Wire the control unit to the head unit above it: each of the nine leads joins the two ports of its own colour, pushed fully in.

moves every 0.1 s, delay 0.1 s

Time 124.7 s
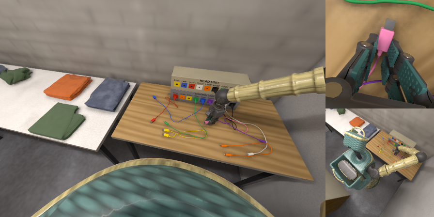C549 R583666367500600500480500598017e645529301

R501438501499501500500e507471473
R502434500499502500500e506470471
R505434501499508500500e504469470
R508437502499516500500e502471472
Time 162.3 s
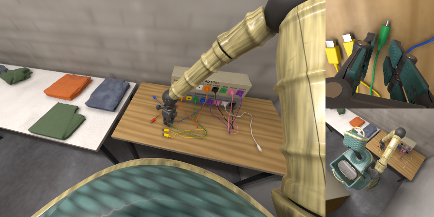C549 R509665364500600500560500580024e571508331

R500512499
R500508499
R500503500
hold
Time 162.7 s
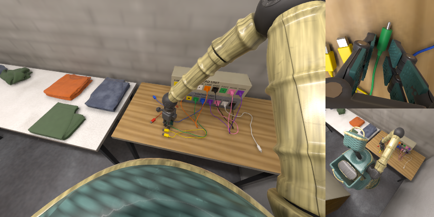C549 R509670364500600500560500580024e567511333

R500501500500500500476
hold
hold
hold
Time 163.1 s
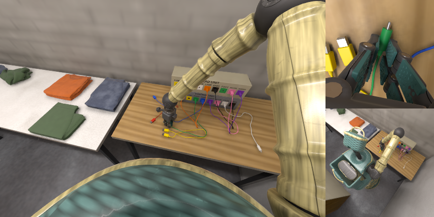C549 R509670364500600500560500580013e568511333

hold
hold
R500492500e507497497
R500481500
R501464500
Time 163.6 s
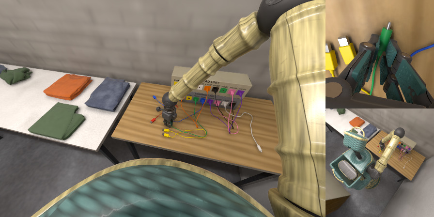C549 R509667363500600500560500580012e569511332

R503450500500501500500e524472479
R511442502500508500500e531467473
R521440503499515500500e533465467
R534445505499519500500e536468464
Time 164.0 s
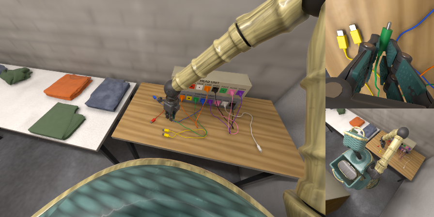C549 R513646364500600501567499575012e578499324

R543452506500520500500e539473464
R552461507500520500500
R558470508500520500500
R562478508500521500500
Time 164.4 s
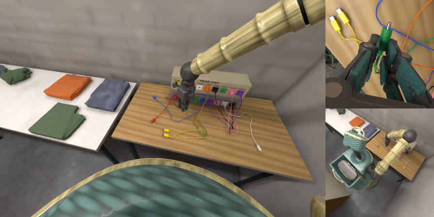C549 R533626367499600501585500552012e594487308

R564484509500521500500e535494472
R565489510500520499500e534499476
R566492511500520499500
R565495513500520499500
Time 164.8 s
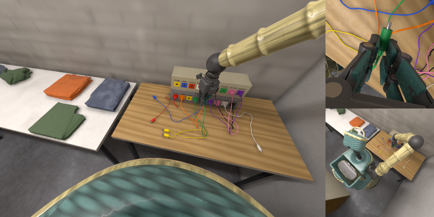C549 R561620371499600501597500524012e610483295

R564497516500520499500e522505487
R563503521500520499500e520510495
R559509526500520499500e515514504
R547518532500517499500
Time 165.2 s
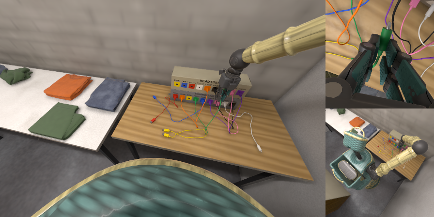C549 R589620379499600501600501493012e621486289

R532524535501513499500
R517522529501507499500
R506515519
R501507508
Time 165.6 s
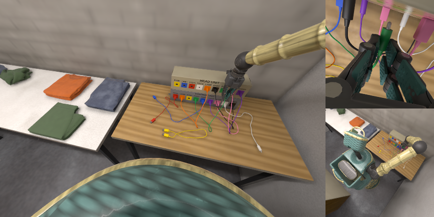C549 R601628391500600501597500477012e623495297

hold
hold
hold
hold
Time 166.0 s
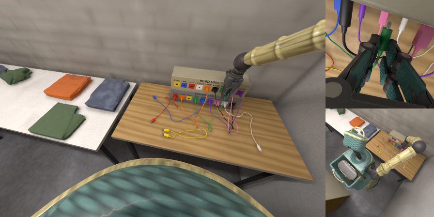C549 R601629392500600502597500477012e622497299

R499500501
hold
hold
R499500500
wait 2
R499500501
